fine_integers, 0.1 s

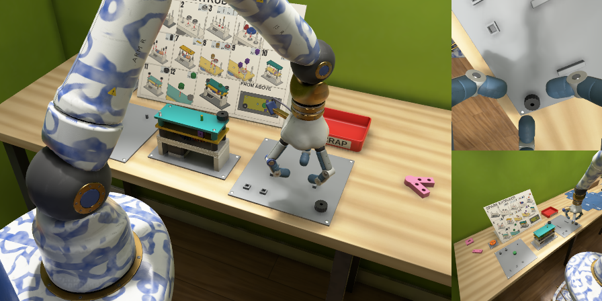R 389 -275 66, 1 0 -100, 47 -88 0, 43, tips 0 -30 132, 25 15 133, -26 15 132. Base. Camera -343 -363 694, 75 25 -62, 31 -95 -1
38929,-27539,6580,30447,7686,102,4328,0,-2981,13233,2550,1458,13258,-2575,1488,13234,0,0,0

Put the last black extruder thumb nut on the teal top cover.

37353,-31246,4518,29628,10137,108,4374,0,-3027,13227,2551,1472,13225,-2582,1497,13226,18,-1,0
